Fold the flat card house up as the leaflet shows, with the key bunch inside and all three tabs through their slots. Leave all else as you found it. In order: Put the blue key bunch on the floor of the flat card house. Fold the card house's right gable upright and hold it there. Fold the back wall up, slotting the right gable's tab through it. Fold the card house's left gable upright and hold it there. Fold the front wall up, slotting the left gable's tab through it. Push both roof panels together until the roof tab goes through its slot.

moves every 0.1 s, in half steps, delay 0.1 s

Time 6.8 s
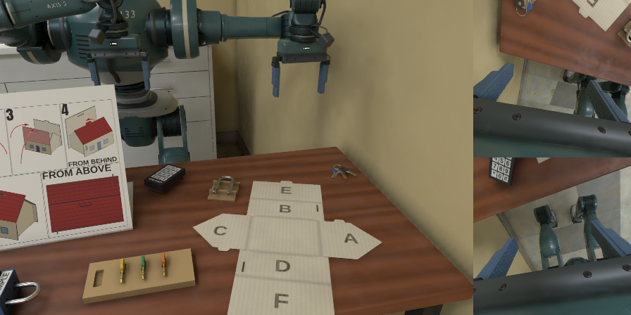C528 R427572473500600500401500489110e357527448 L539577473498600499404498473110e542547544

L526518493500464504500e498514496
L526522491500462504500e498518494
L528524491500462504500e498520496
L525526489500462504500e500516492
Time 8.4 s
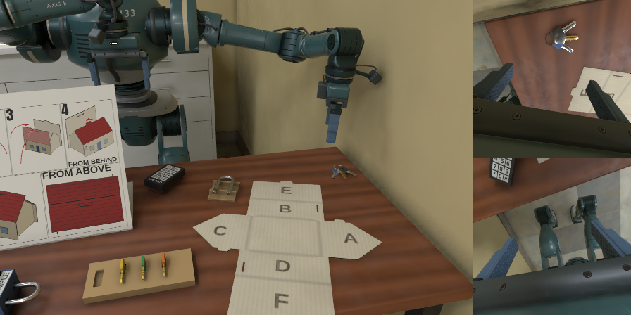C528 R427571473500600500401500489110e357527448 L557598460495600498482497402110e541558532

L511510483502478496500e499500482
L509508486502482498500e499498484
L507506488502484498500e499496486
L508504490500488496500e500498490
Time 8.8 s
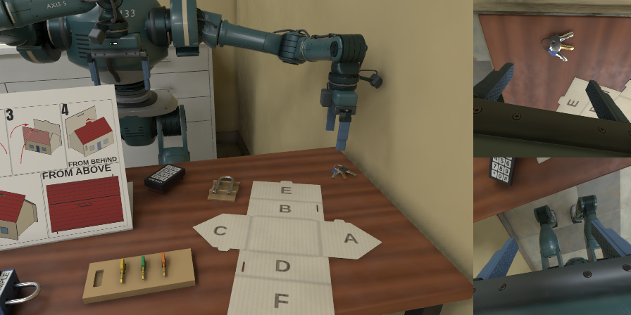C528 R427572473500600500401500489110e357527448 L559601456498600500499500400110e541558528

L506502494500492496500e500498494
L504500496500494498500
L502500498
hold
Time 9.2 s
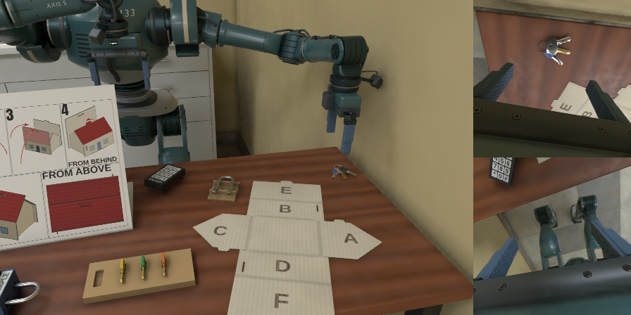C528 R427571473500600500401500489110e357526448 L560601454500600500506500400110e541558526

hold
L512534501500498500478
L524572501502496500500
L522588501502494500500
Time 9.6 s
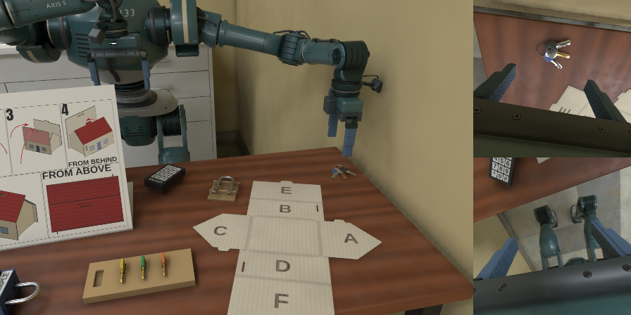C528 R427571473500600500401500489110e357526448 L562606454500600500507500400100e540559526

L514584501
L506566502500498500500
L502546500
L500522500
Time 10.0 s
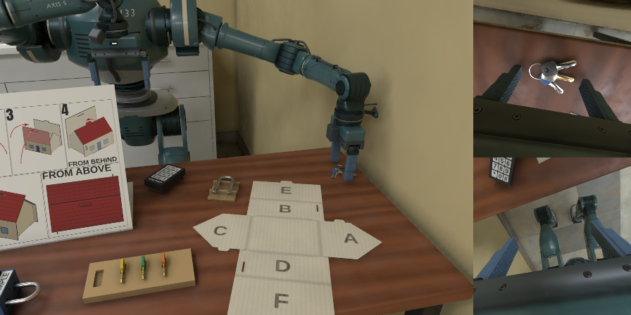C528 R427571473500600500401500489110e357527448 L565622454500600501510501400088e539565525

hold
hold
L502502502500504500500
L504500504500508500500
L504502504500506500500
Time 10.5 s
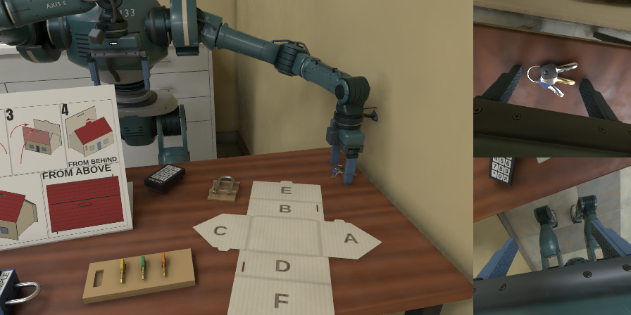C528 R427572473500600500401500489110e357527448 L565624454500600501508501400088e538566525

L504504502
hold
hold
L502504502500500500460
L502504502500500500460
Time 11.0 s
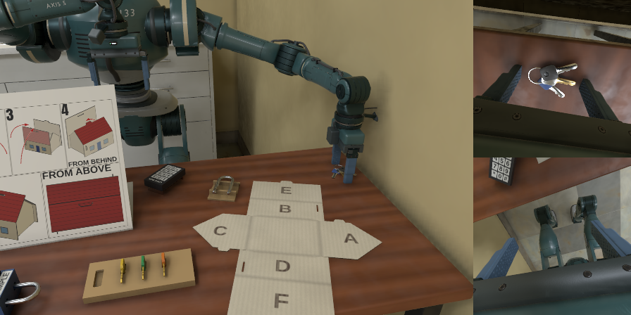C528 R427571473500600500401500489110e357526448 L565624455500600501506501400088e538565525

L502504502500502500460
L500504500500502500460
L500504498500500500460
L500504498500500500490
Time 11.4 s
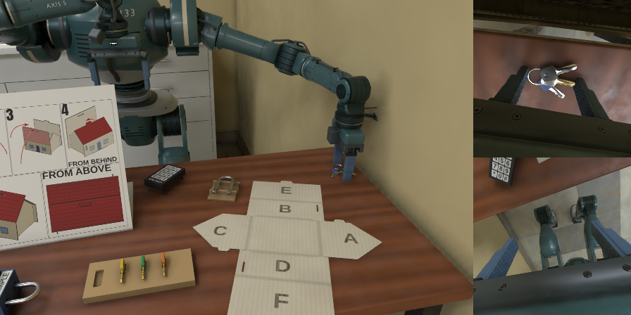C528 R427571473500600500401500489110e357527448 L565624455500600501506501400069e539565525

L496498498500500500490
L482462495500500500490
L464424492
L445416483500502500500
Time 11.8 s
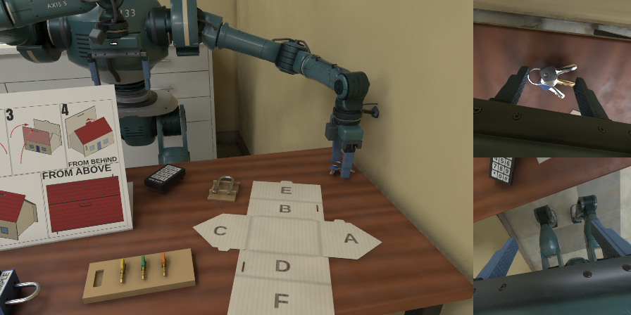C528 R428572473500600500401500489110e357527448 L563618454500600501506501400069e539564526

L435432475500506500500
L430458467500518500500e497500478
L428480467500530502500e493510470
L428492465500534502500
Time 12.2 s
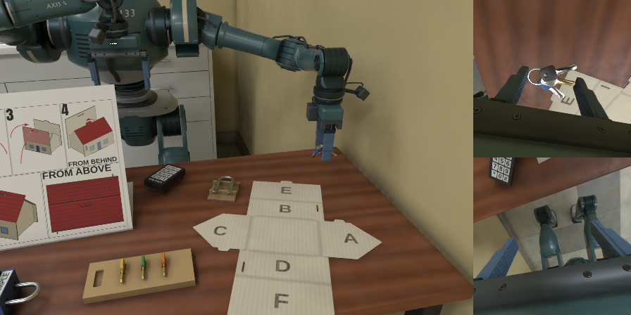C528 R427572473500600500401500489110e357527448 L549606448501600500496500400069e539562523

L430496463500536500500
L430496463500536500500
L428496463500536502500
L430498463500536502500e486504459
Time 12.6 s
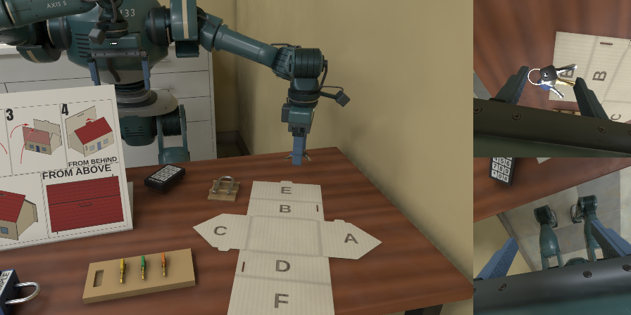C528 R427571473500600500401500489110e357526448 L533604441500600500469500405069e536567515

L430496463500536500500e486498459
L430496463498536500500e484498457
L428496463498536502500e482496455
L428496463500536502500e478498453
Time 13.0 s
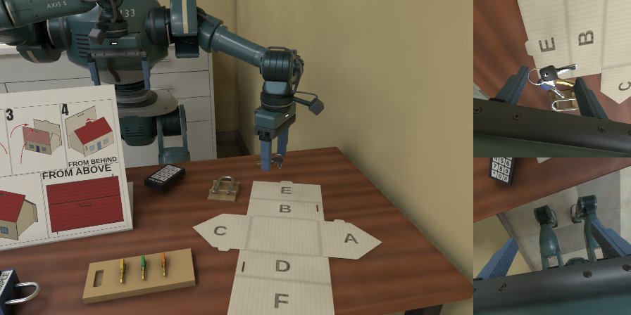C528 R427572473500600500401500489110e357527448 L517603432500600500444500417069e532567505

L428496463500536502500e474498449
L430496463500536500500e474492451
L430496463498536500500e472494453
L430496463498536502500e468494451
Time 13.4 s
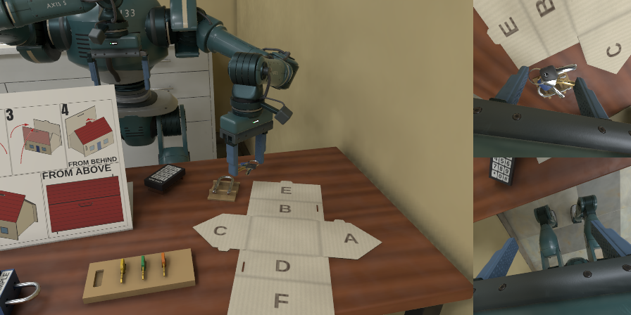C528 R427571473500600500401500489110e357526448 L502602424500600500424501436069e527566495

L430496463500536502500e468486451
L428496463500536500500e464486452
L430496463498534500500
L430496463498536500500
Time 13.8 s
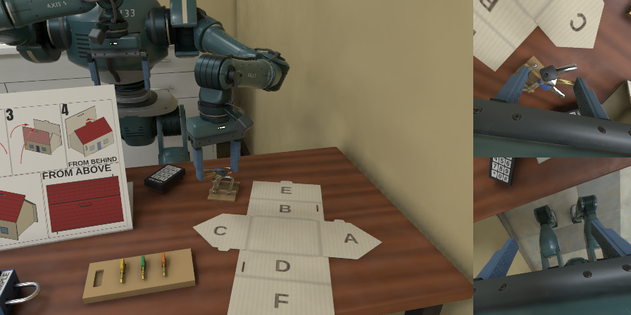C528 R427572473500600500401500489110e357527448 L486601416500600500409500459069e520564484

L434496467500534500500
L459496480500520500500
hold
L500500500
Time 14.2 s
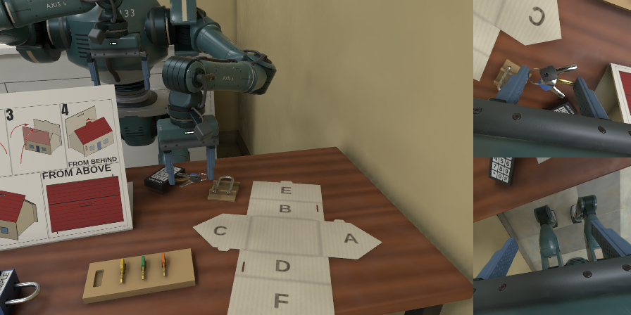C528 R427572473500600500401500489110e357527448 L475601411500600500403501477069e510563475

hold
hold
hold
Le506486500
Le514466499
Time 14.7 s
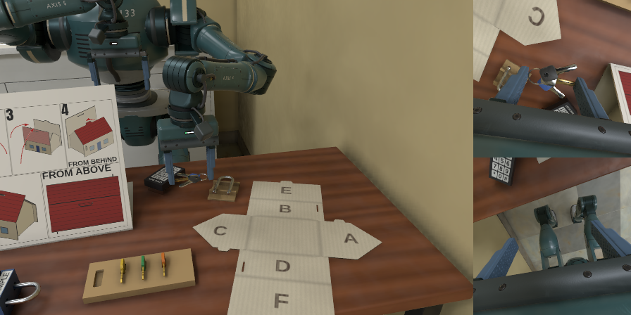C528 R427571473500600500401500489110e357527448 L475601411500600500403500477069e510563475

L498498500e516452499
Le514450499
L498498500500502502500e510450498
Le510448502
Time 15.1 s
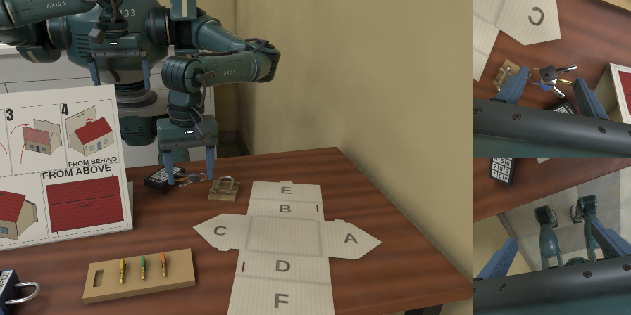C528 R427571473500600500401500489110e357526448 L475601411501600500403501477069e513554475

Le506448500
L498500500e502450496
Le494448496
Re500500500 L496500500e492448496
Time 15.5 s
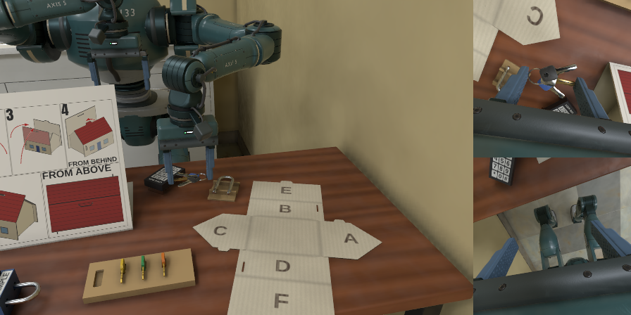C528 R427572473500600500401500489110e357526448 L475601411500600500403500477069e515543475

Le490434496
Le488440499
L498500500e484450497
L498500500e480450495
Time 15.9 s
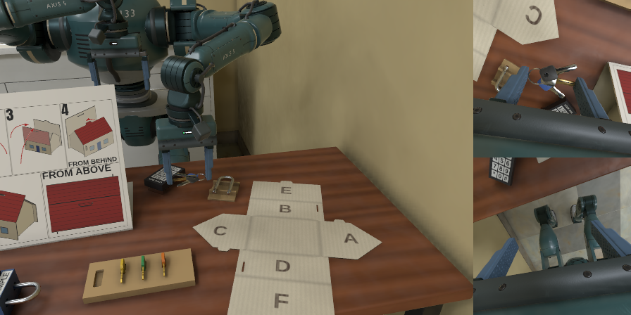C528 R427572473500600500401500489110e357527448 L475601411500600500403500477069e513532475

L498500500e476452493
Le472452493
L498502500e470454495
Le468458496
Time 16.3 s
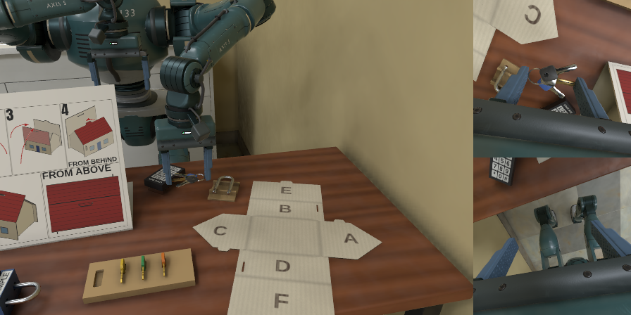C528 R427571473500600500401500489110e357526448 L475601411500600500403500477069e508521474

Le472466495
hold
hold
hold
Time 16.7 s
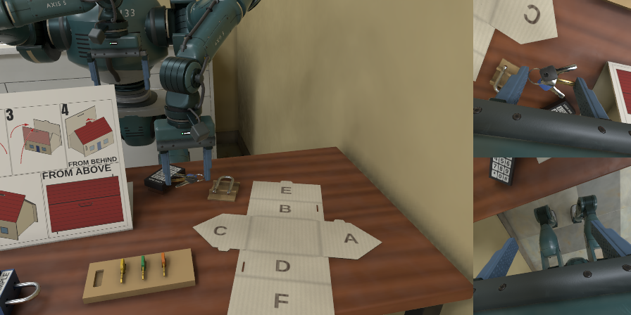C528 R427571473500600500401500489110e357526448 L475601410500600500403500477069e502514473

hold
hold
Re494466508
Re489432519
Re489422525
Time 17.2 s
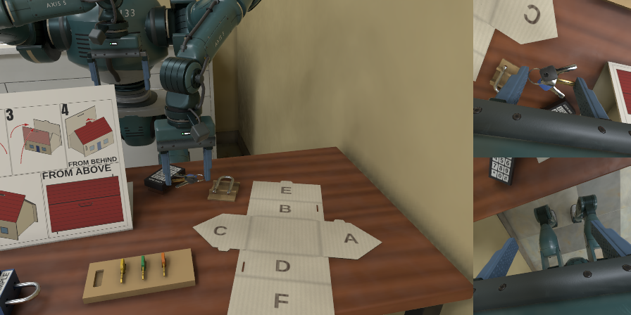C528 R427572473500600500401500489110e357524448 L475601410500600500403500477069e502514473

Re493426528
R502498500e498428532
Re500430536
Re502432540
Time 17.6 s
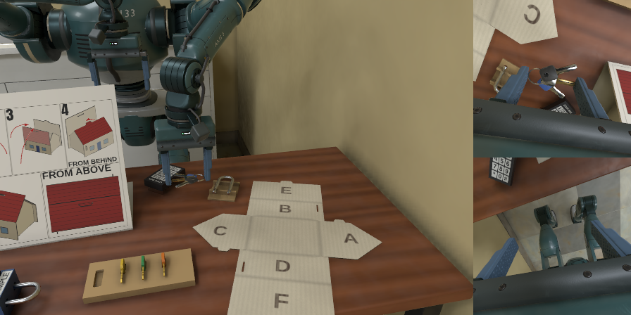C528 R427572473499600500401499489110e355507454 L475601411500600500403500477069e503514473

Re506436544
R500500502e508442546
Re505462530
hold
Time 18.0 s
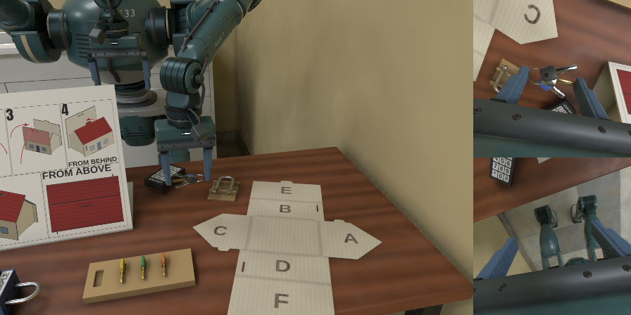C528 R427572473499600500401499490110e357493464 L475601411500600500403500477069e503515473

R500500500
hold
hold
hold
B502503502
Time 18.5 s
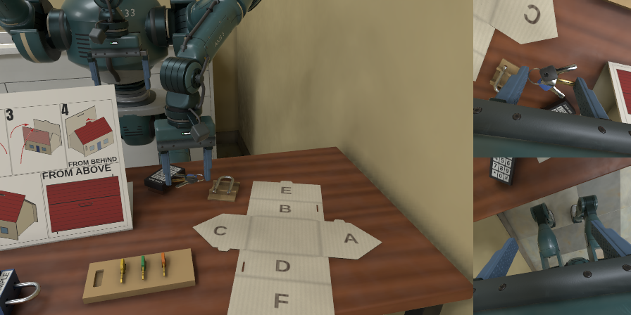C528 R427572473499600500401499490110e357491465 L475601411500600500403500477069e503514473

B507509506
B513516510
B518521514
B522526517
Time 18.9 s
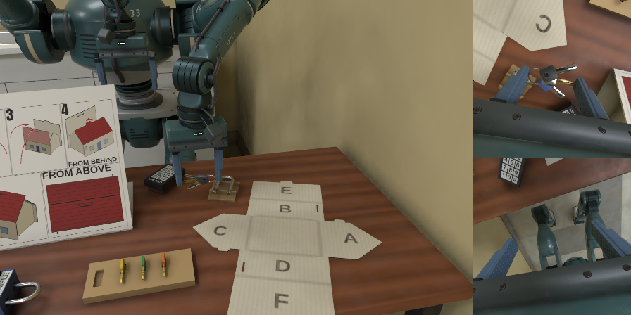C528 R434572470499600500401499487110e362492462 L483601409500600500403500475069e507514472

B525530520
B527534522
B529535523
B529535523
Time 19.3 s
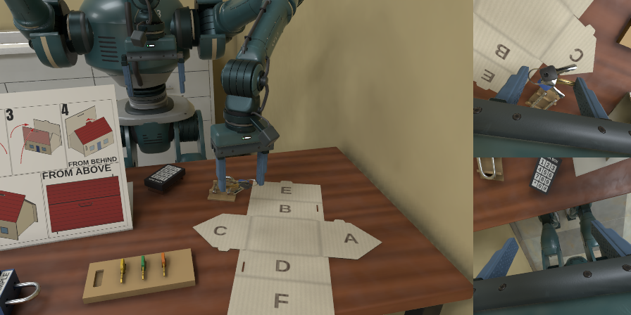C528 R453572462499600500402499481110e381492450 L506601404500600500405500469069e525514469

B528534522
B526532521
B524529519
B520524516
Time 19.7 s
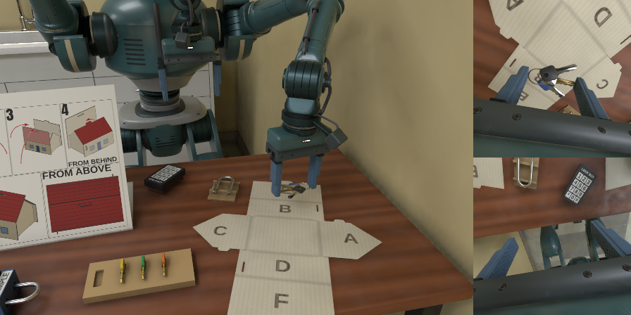C528 R475572455499600500403499475110e404492438 L531601401500600500407500463069e546514467

B516519512
B511513509
B505507505
hold
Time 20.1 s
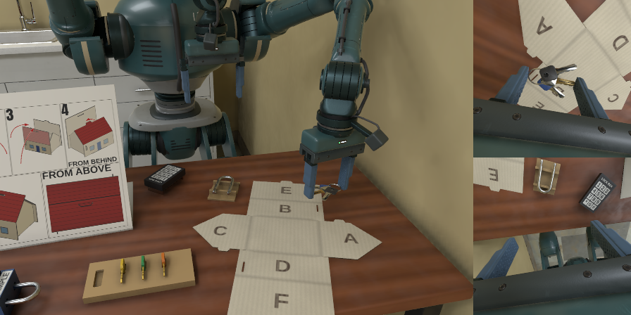C528 R486572452499600500404499471110e417492431 L544601400500600500409500459069e559514466

hold
hold
hold
hold
hold
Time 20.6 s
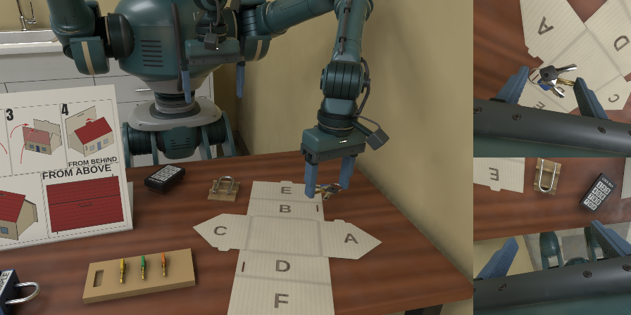C528 R486572452499600500404499471110e418492431 L544601400500600500409500459069e559514466

R496516462500508492460 L482508493500514500500e500514494
R490534422501516484460 L465516486500528500500e497530484
R488542406503518480460 L459520482500534500500e495534480
R490538408501518480460 L459518484500534500500e493532482
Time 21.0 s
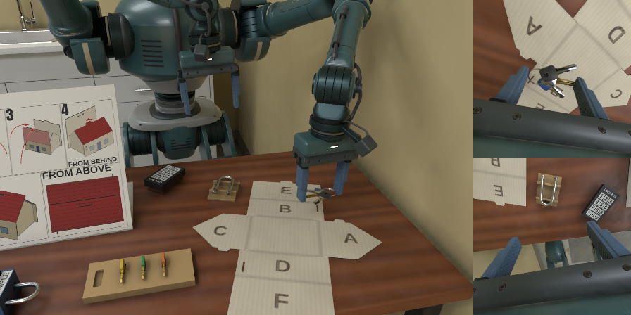C528 R484576442507600500403507479095e413494428 L539603398500600500404500472069e559518464

R490538408501518480460 L461518484498534500500e491534480
R490538408501518480460 L463522486498534500500e491536480
R488538408501518482460 L467528486500534502500
R488538408499518482467 L471536489500532502500
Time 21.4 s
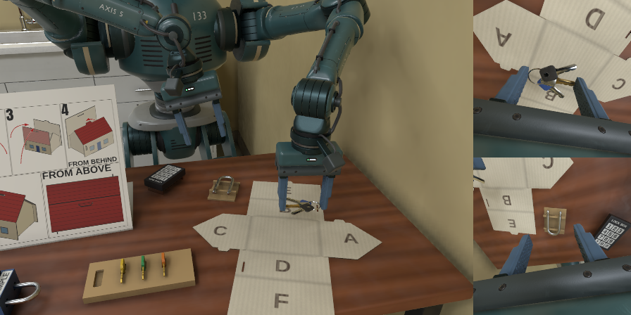C528 R482585422522598500403522492059e401502421 L531608394500600500400500498069e557525460

R488540408499518480500 L480556493498522500500
R490546414501518480500e467546484 L490570496498514500500
R495562434501518480500 L498558498
R498570458501518482500 L500536500
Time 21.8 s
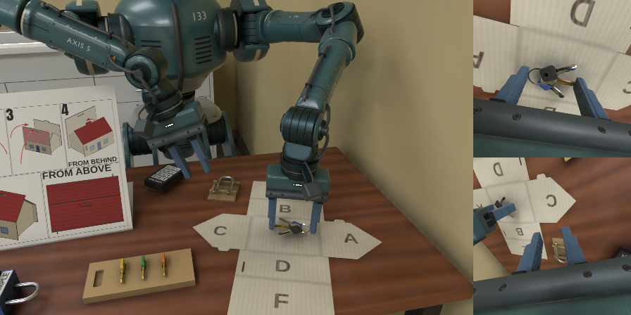C528 R480595403536593497407536505030e392513417 L527620393500600500401500514069e554533456

R497546480 L500516500
R500516494500504496500
hold
hold
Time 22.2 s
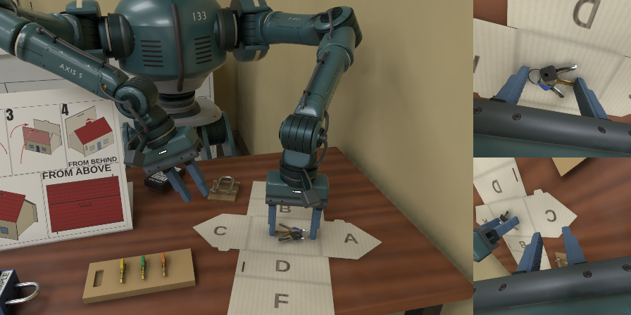C528 R480603399542590495410543512030e390519414 L528622393501600500401501514069e554536455

L500506502
R500500500 L500502502502500502510
L498502502502500502509
hold
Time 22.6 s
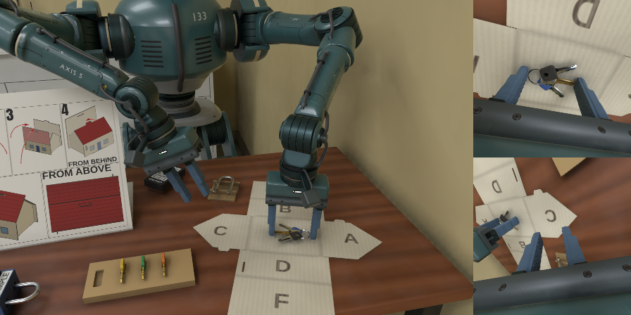C528 R480603399542590495410543512030e390519414 L527622393501600500401501514075e554536455

hold
L504496500
L516466499500500502500e508478508
L534436494500500502522e517464517
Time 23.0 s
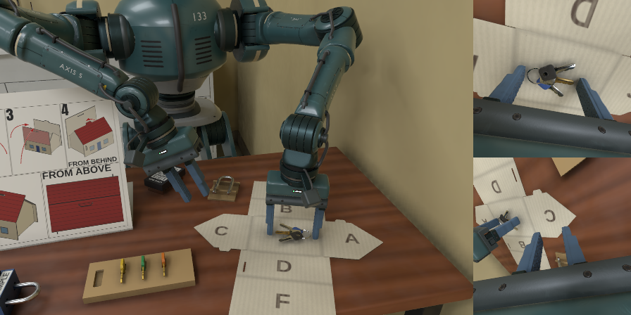C528 R480603399542590495410543512030e390519414 L528621393500600500401500514078e554536455

L566446489e525482523
R506502500 L591478486500500502500e525506517
R538510494 L603498485e521518513
R570516493 L603506483500500502500e512526507
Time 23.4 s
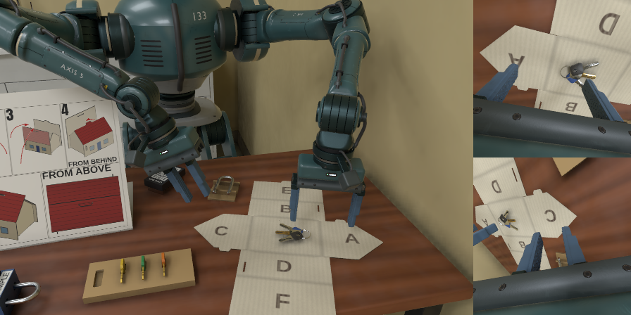C528 R481603399542590495410543512030e391519414 L543612390499600500401499514100e558532459

R582522492 L587530486e502538498
R584522490 L564552491e494544492
R582522490 L532552494
R580526492 L510542498
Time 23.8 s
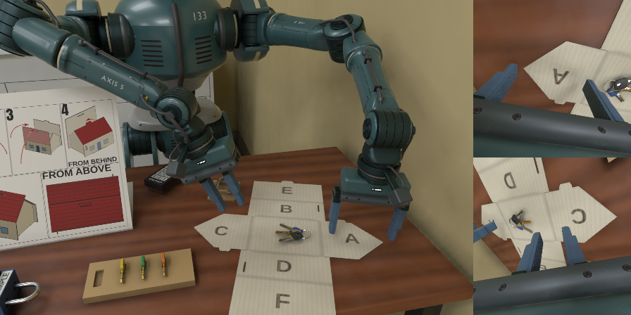C528 R499608397542591495410542512030e407524412 L560619388498600501401498514100e559540459

R568538493e570540505 L500522500498500500500
R550554494e560540507
R528554495e536538504
R508542498
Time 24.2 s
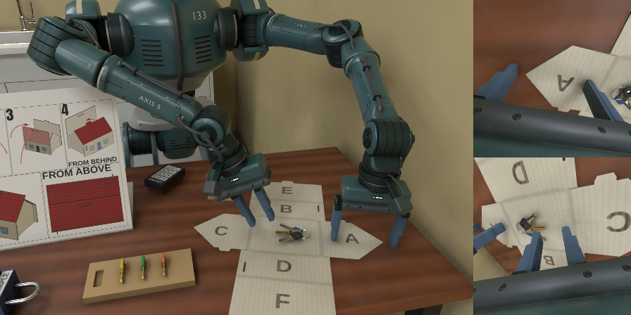C528 R512617396542591495410542512030e422533413 L561622388499600500401499514100e559543458

R500522498
hold
hold
L486506505
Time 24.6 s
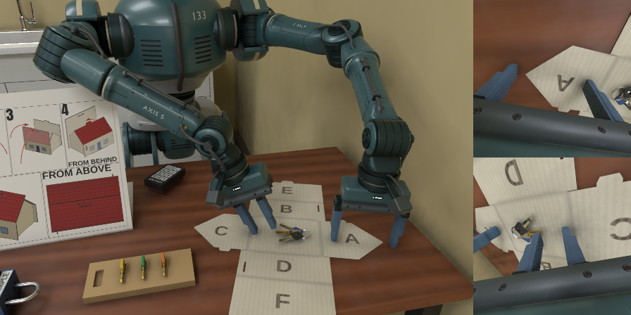C528 R513620396543590495410543512030e424537413 L561622388499600500401499514100e558543458

R500508498 L474502509
L476498507
L488496503
L494492500
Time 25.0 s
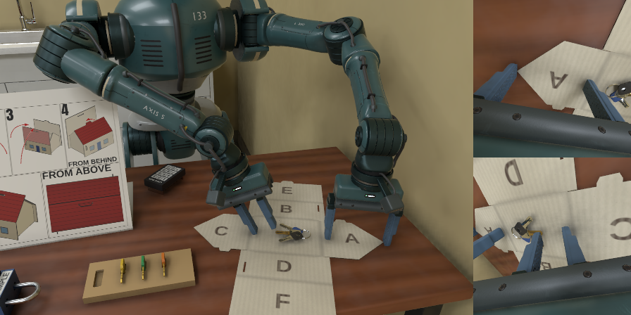C528 R513620396542591495410543512030e424537413 L558621389499600500401499515101e560541459

L494486500
L492476500
L488464501
L482450501
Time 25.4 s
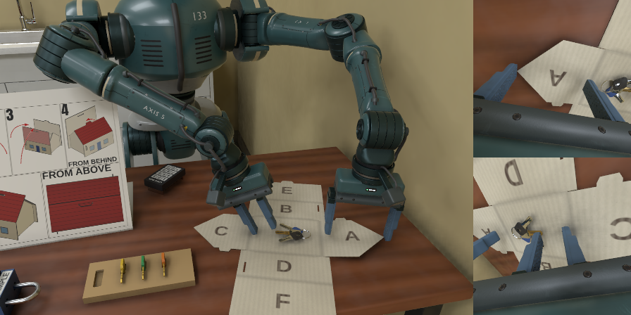C528 R513620396542591495410542512030e424537413 L558618389499600500401499514101e560539460

L480446501502502504500
L498466500502502510500
L520494495503500516460
L532522494503500518500
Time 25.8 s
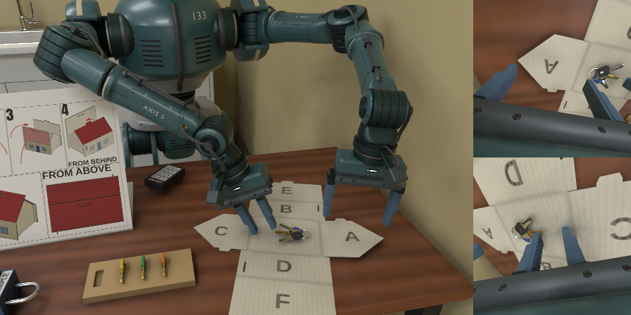C528 R513620396542590495410543512030e424537413 L557609389494600501401494515100e561535461

L532538494503500520500
L530544495503500520500
L530542495503500518500
L518528497501500512500
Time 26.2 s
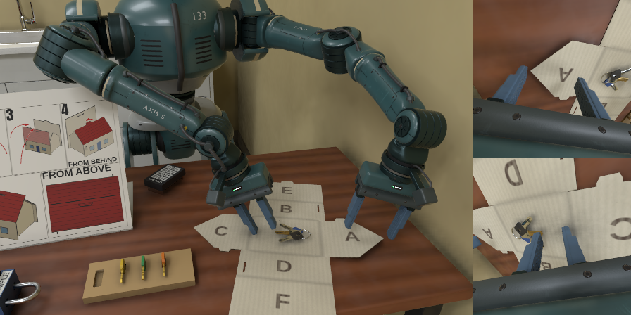C528 R513620396542591495410542512030e424537413 L563617388480598504403479515068e558546458

hold
L504502500
hold
L502500498
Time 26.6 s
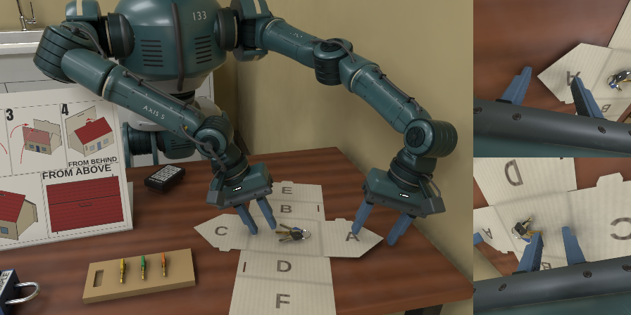C528 R513620396542591495410543512030e424537413 L565619388476597504404476515060e553552455

hold
L496500498
L488502501
L480492503500500504500
L482464503503500514500
